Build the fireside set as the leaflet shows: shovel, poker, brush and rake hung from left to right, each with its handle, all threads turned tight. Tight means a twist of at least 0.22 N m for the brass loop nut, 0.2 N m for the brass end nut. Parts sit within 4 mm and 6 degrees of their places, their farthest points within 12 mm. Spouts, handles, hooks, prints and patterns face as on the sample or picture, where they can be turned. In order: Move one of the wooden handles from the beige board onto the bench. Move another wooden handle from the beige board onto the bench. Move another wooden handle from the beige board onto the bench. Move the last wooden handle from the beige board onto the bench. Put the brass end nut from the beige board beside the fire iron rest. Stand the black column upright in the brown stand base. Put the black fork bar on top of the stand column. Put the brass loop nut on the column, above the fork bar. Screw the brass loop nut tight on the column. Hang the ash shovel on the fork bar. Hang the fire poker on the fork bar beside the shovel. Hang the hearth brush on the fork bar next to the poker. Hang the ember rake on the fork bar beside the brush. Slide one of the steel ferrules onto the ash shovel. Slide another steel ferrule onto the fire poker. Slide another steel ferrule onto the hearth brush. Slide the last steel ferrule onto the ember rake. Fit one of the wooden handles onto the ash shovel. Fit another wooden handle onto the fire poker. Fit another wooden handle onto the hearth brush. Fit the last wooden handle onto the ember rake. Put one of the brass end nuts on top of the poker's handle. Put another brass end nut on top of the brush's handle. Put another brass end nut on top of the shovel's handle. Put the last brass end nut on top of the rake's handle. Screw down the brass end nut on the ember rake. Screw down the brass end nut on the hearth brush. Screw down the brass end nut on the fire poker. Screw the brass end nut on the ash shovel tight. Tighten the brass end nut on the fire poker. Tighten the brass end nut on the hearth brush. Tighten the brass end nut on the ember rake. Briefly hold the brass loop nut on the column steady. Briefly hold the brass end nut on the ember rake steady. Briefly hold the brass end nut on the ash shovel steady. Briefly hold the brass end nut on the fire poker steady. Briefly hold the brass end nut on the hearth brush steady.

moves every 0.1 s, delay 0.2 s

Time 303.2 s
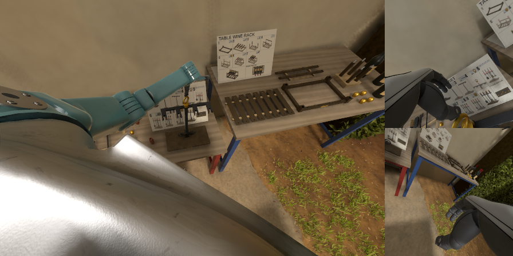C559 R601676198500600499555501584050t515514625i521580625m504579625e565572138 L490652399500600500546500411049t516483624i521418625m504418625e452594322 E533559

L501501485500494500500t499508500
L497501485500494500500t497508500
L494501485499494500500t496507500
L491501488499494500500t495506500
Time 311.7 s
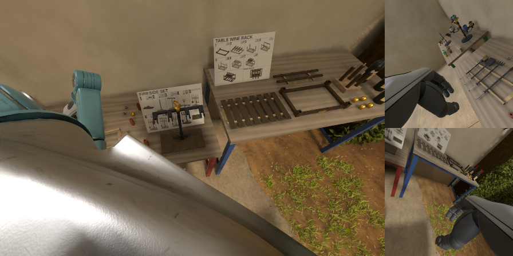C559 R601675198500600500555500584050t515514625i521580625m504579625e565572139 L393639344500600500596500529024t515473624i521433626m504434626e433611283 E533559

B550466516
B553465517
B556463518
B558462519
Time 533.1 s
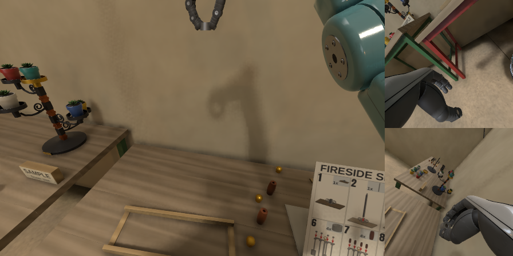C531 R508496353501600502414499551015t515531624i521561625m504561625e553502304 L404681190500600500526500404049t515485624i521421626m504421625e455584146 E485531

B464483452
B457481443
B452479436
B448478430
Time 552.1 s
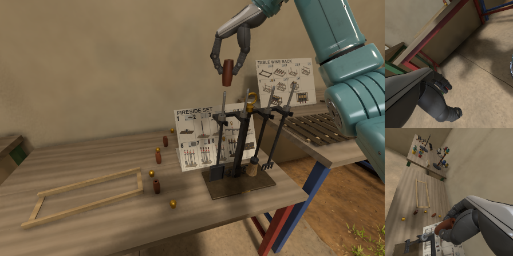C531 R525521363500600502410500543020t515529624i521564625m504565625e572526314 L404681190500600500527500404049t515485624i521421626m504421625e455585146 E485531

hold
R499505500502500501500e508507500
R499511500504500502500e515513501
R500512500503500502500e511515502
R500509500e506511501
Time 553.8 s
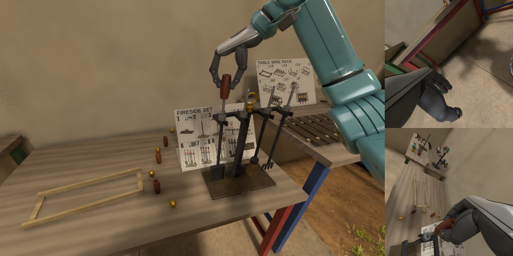C531 R524532363498600506410495543020t515529624i521564625m504565625e578535315 L404681190500600500527500404049t515485624i521421626m504421625e455584146 E485531

R500522501
R500516501
R500512500t501513496i500491497m500495498
R500507500t500504499i500497499m500498499
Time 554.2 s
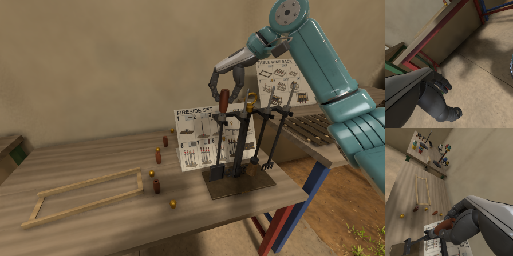C531 R524542363498600506410495543020t515529624i521564625m504565625e582543314 L404681190500600500527500404049t515485624i521421626m504421625e455584146 E485531

Rt500499500i500501500m500501500
Rt500499500m500502500
Rt500499500i500502500m500502500
Rt500498500i500502500m500502500
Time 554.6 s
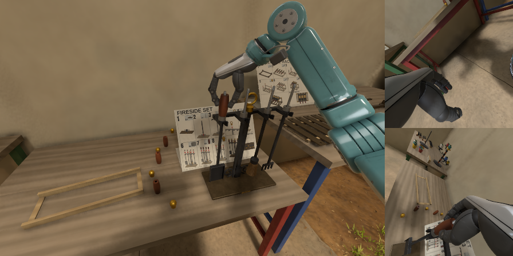C531 R524545363498600506410495543023t515527624i521565625m504566625e583546314 L404681190500600500527500404049t515485624i521421626m504421625e455584146 E485531

Rt500495500i500506500m500505500
Rt500493500i500507500m500507500
Ri500506500
hold
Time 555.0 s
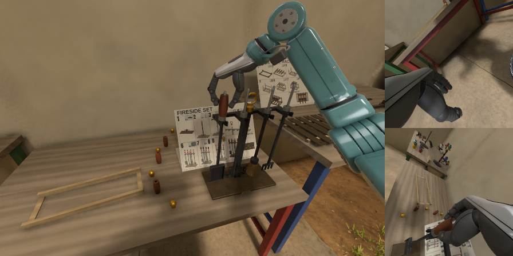C531 R524545363498600506410495543031t515524624i521570625m504570625e583546314 L404681190500600500527500404049t515485624i521421626m504421625e455584146 E485531

hold
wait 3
R500489500
R500476500
R499462499
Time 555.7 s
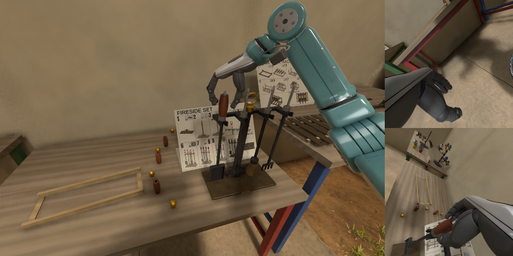C531 R524545363498600506410495543040t515520624i521574625m504575625e583546314 L404681190500600500527500404049t515485624i521421626m504421625e455584146 E485531

R497456499t501498500i500502500m500502500
R484461499500502499500
R469473499499505499500
R456488500499507500500t500499500
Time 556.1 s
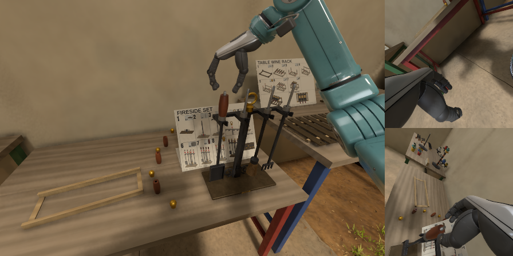C531 R524530363497600506410495543041t515519624i521575625m504575625e578535315 L404681190500600500527500404049t515485624i521421626m504421625e455584146 E485531

R450500501499509500500
R451514501499509500500
R455526501499508500500
R465539501499505500500e491521504
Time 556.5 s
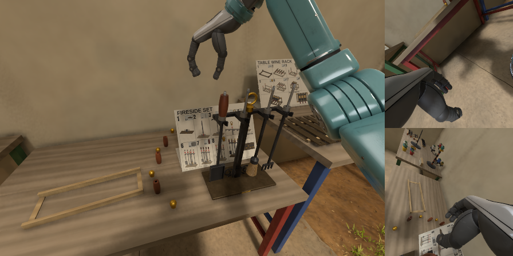C531 R507524363499600504414497552044t515518624i521576625m504576625e564527315 L404681190500600500527500404049t515485624i521421626m504421625e455584146 E485531

R474546501499504500500
R481550500499503501500
R482551500500503501500
R483552500500503500500
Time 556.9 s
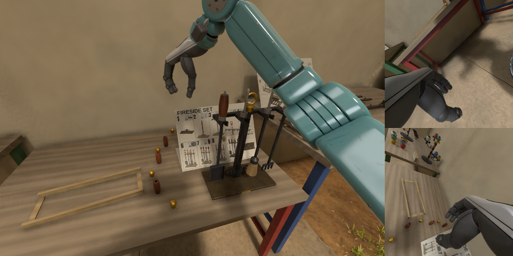C531 R492539363500600503420498559044t515518624i521576625m504576625e558535317 L404681190500600500527500404049t515485624i521421626m504421625e455584146 E485531

R483552500500503500500
R483552500499503500500
R483551500
R483551500500502500500
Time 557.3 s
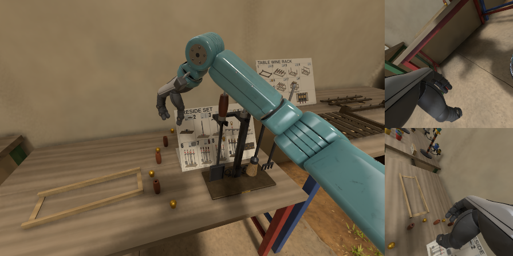C531 R484561363500600502422498563044t515518624i521576625m504576625e558549318 L404681190500600500526500404049t515485624i521421626m504421625e455584146 E485531

R483551500500503500500
R482551500500503500500
R482551500499503500500e491521494
R483552500499503500500
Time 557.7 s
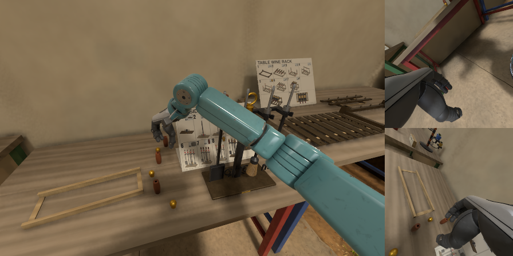C531 R477583363500600501425499566044t515518624i521576625m504576625e555561316 L404681190500600500526500404049t515485624i521421626m504421625e455584146 E485531

R484551500500503500500
R484549500500503500500
R485545500500503500500
R488535500
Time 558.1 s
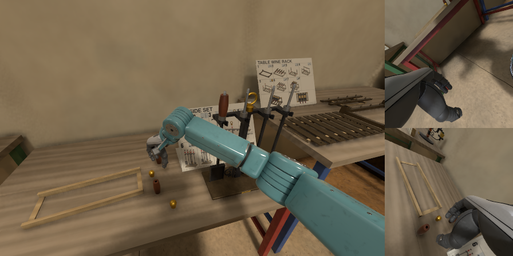C531 R470604363500600500428500569044t515518624i521576625m504576625e550570313 L404681190500600500526500404049t515485624i521421626m504421625e455584146 E485531

R492524500500501501500
R496512500
hold
hold
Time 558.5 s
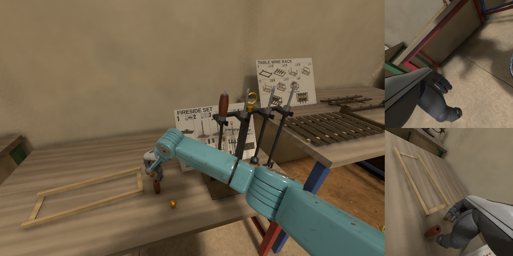C531 R464620363500600500430500571044t515518624i521576625m504576625e544576310 L404681190500600500527500404049t515485624i521421626m504421625e455584146 E485531

hold
R499510500
R499521499500501499500
R499527499
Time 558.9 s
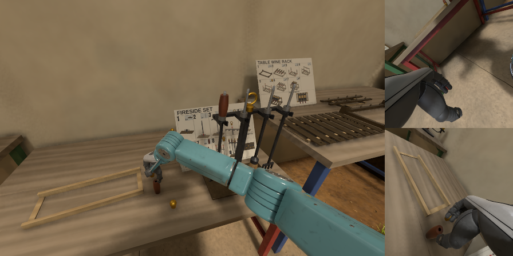C531 R464621363499600500430500571044t515518624i521576625m504576625e544576309 L404681190500600500527500404049t515485624i521421626m504421625e455584146 E485531

R499525499
R500522499
R500519499
R499511500
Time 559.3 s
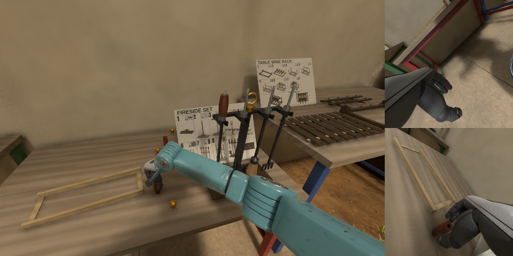C531 R464632363501600500431501572044t515518624i521576625m504576625e542580307 L404681190500600500527500404049t515485624i521421626m504421625e455584146 E485531

hold
hold
Rt500503500i500497500m500497500
R501500500t500505500i500495500m500495500
Ri500495500m500495500
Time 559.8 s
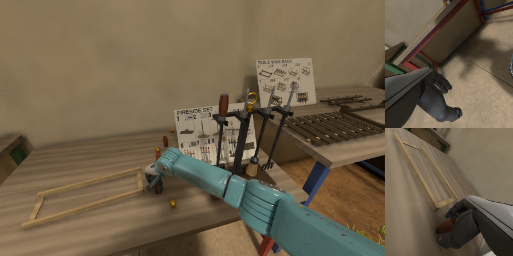C531 R464636363500600500431500572044t515518624i521576625m504576625e541581306 L404681190500600500527500404049t515485624i521421626m504421625e455584146 E485531

Rt500504500i500495500m500495500
Rt500504500i500495500m500495500
Rt500504500i500495500m500495500
Rt500504500i500495500m500495500
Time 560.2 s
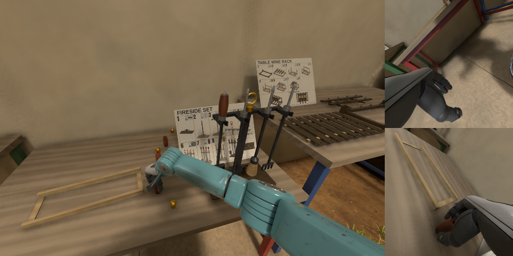C531 R464636363500600500431500572033t515522624i521571625m504571625e541582306 L404681190500600500527500404049t515485624i521421626m504421625e455584146 E485531

Rt500504500i500495500m500495500
Rt500504500i500494500m500495500
Rt499499500i500494500m500500499
Rt500507499i500496499m500498499
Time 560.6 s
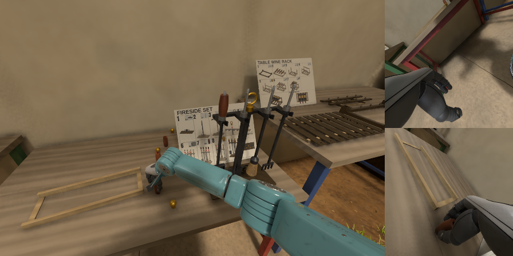C531 R464636363500600500431500572024t516526624i521564626m504565626e541582306 L404681190500600500527500404049t515485624i521421626m504421625e455584146 E485531

Rt501515496i499493497m500496498
Rt502518495i499492497m501495499
Rt501513496i499493497
hold
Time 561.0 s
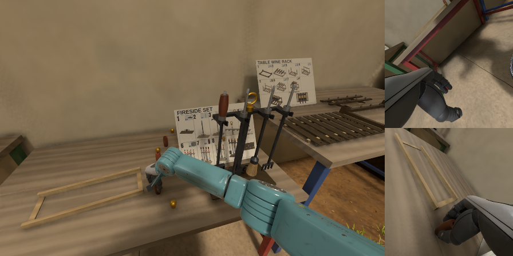C531 R464636363500600500431500572021t515527625i521562626m504564625e541582306 L404681190500600500527500404049t515485624i521421626m504421625e455584146 E485531

Rm500495498
Rt501512497
R500498500
R500490500
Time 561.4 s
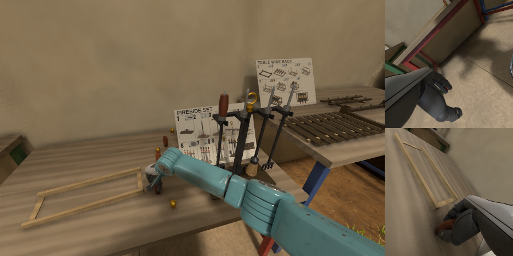C531 R464636363500600500431500572020t515528624i521562625m504564626e541582306 L404681190500600500527500404049t515485624i521421626m504421625e455584146 E485531

R500480500e505491506
R500473500
R500470500
R500465500
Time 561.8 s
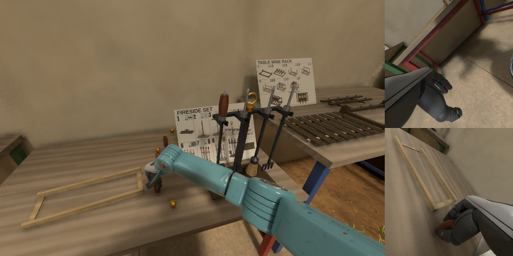C531 R464631363500600500431500572020t515528624i521562625m504564625e542580307 L404681190500600500527500404049t515485624i521421626m504421625e455584146 E485531

R502459499
R509454498500498500500
R517451496500497500500
R522450494500496500500t501513497m500495498e525481511
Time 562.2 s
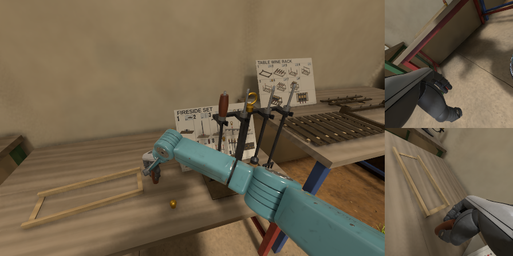C531 R464617363500600500431500572020t515528624i521562625m504564625e544575310 L404681190500600500527500404049t515485624i521421626m504421625e455584146 E485531

R525451493500496500500t501515496i500491498m500494498
R526452493500496499500t501517495i500490497
R525451493500495499500
R525451493500495500500t502517495m501493497
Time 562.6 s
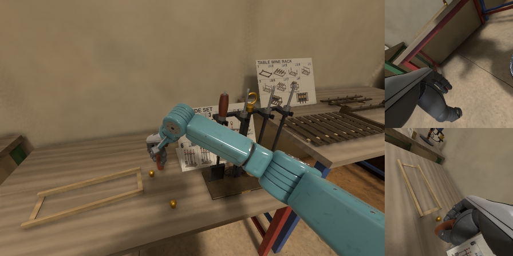C531 R473596360500600501427499568020t516528624i521562625m504564625e554567314 L404680190500600500526500404049t515485624i521421626m504421625e455584146 E485531

R525451494499496500500
R526451494499496499500
R525451493500496499500
R525451493500496500500
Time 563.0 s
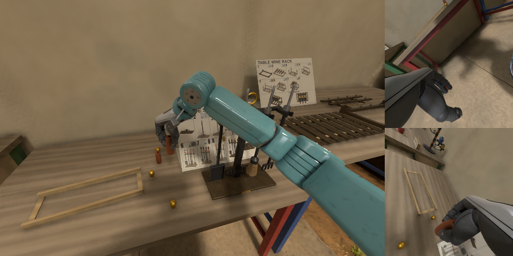C531 R483575357500600501423499563020t516528624i521562625m504564625e562559316 L404680190500600500526500404049t515485624i521421626m504421625e455584146 E485531

R525451493500495500500e511471501
R525451493500495499500
R526451493500496499500
R526452495500496500500
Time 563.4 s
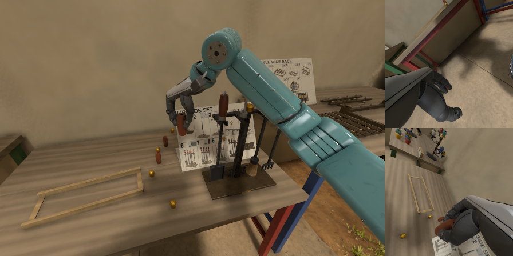C531 R494554354501600501419500558020t516528624i521562625m504564625e567548317 L404680190500600500527500404049t515485624i521421626m504421625e455584146 E485531

R528453497500496500500
R533456501500496499500
R537461506500496499500e514468492
R541467512500496500500e517471490
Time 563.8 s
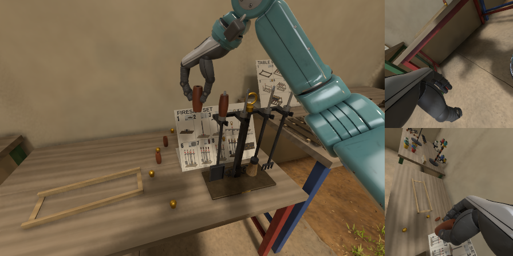C531 R506534352501600502415500553020t516528624i521562625m504564625e570536316 L404681190500600500527500404049t515485624i521421626m504421625e455584146 E485531

R544472518500497500500e511474491
R546479522500497500500e507478492
R546487525500497499500
R541495524500497499500
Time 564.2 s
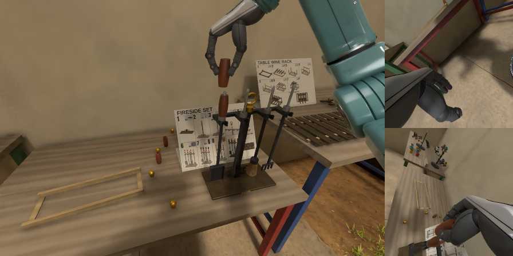C531 R523519357501600502412500548020t516528624i521562625m504564625e575524313 L404681190500600500527500404049t515485624i521421626m504421625e455585146 E485531

R533503520501497499500
R520512513
R508517506
R501513501
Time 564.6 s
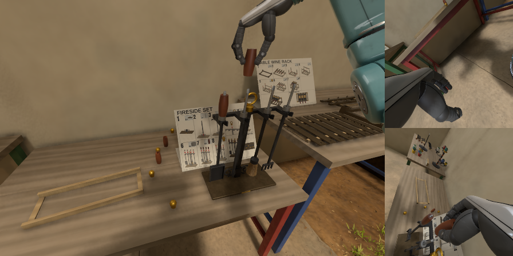C531 R540516366501600501410500544020t516528624i521562625m504564625e576517310 L404681190500600500526500404049t515485624i521421626m504421625e455584146 E485531

hold
hold
hold
R499506500501500500500
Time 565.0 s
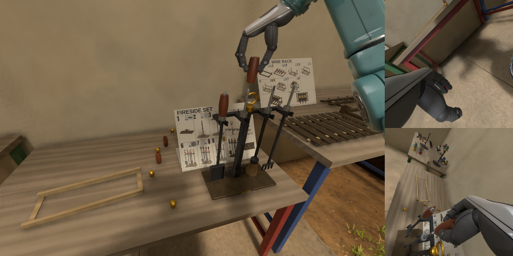C531 R542521368502600502410501543020t516528624i521562625m504564625e579522311 L404680190500600500527500404049t515485624i521421626m504421625e455584146 E485531

R498512500502500500500
R499513500
R500510500
R500508500
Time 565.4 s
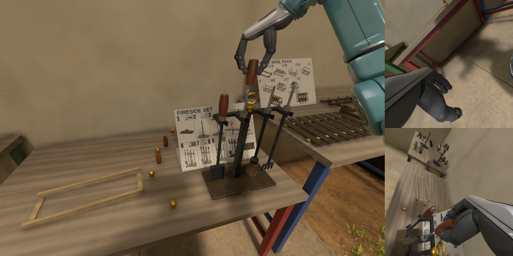C531 R542523368502600504410500543020t516528624i521562625m504564625e581525312 L404681190500600500527500404049t515485624i521421626m504421625e455584146 E485531

R500507500
hold
R500501500
hold
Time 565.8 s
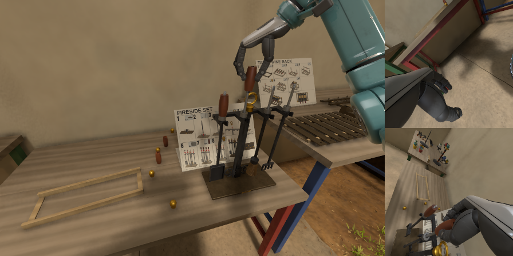C531 R542527368502600504410500543020t516528624i521562625m504564625e583528312 L404681190500600500527500404049t515485624i521421626m504421625e455584146 E485531

hold
hold
hold
hold
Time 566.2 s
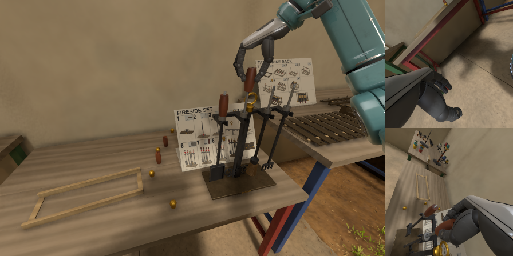C531 R542527368502600504410500543020t516528624i521562625m504564625e583529312 L404681190500600500526500404049t515485624i521421626m504421625e455584146 E485531

R500508500
R500517501
R500524501
R501527500
R500525500
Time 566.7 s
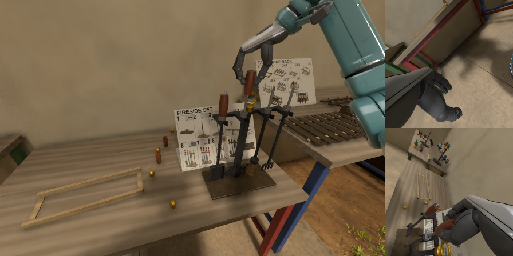C531 R542531368502600504410500543020t516528624i521562625m504564625e585531312 L404681190500600500527500404049t515485624i521421626m504421625e455584146 E485531

R500522501e511514497
R500517500
R501513500t500513497i500493498m500495498
Rt500504499i500497499m500498499
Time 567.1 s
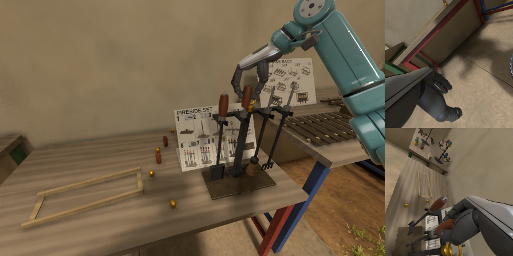C531 R542541368502600504410500544020t516528624i521562625m504564625e589539312 L404680190500600500526500404049t515485624i521421626m504421625e455584146 E485531

R500502500t500499500i500501500m500501500
Rt500499500m500501500
Rt500499500i500502500m500502500
Rt500498500i500502500m500502500
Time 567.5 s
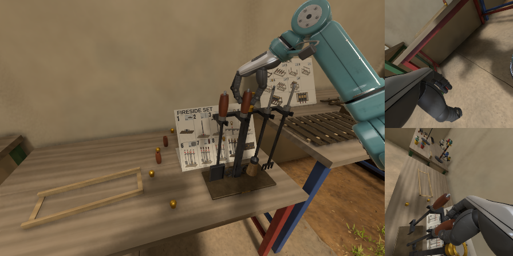C531 R542544368502600504410500543022t516526624i522563625m504565625e591541311 L404680190500600500526500404049t515485624i521421626m504421625e455584146 E485531

Rt500495500i500507500m500506500
Rt500493500i500510500m500508500
Rt500495500
hold
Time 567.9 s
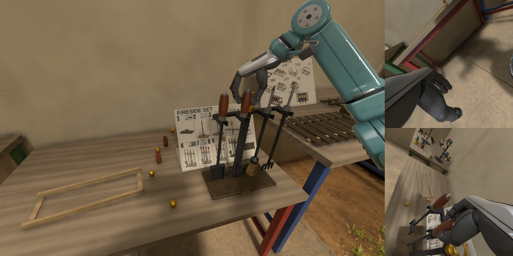C531 R542544368502600504410500543028t516524624i522566625m504568625e591541311 L404680190500600500527500404049t515485624i521421626m504421625e455584146 E485531

Rt499500500
hold
Ri499500500
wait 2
R500493500
R500484500
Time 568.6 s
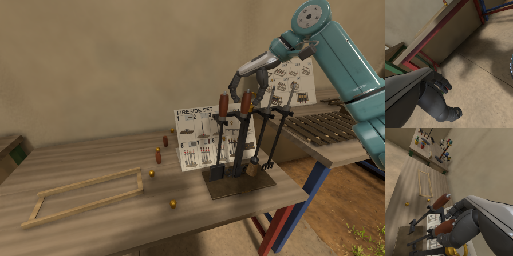C531 R542544368502600504410500543040t515520624i521574625m504574625e591541311 L404680190500600500527500404049t515485624i521421626m504421625e455584146 E485531

R499474499
R499467499
R500465499
R500468499t500498500i500502500m500502500
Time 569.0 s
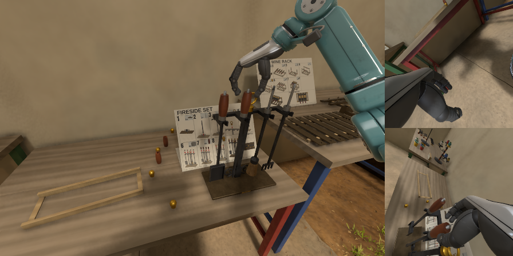C531 R542536368502600504410500543040t515520624i521574625m504574625e588537312 L404680190500600500527500404049t515485624i521421626m504421625e455584146 E485531

R500476500
R500483500
R500492500
R500497500
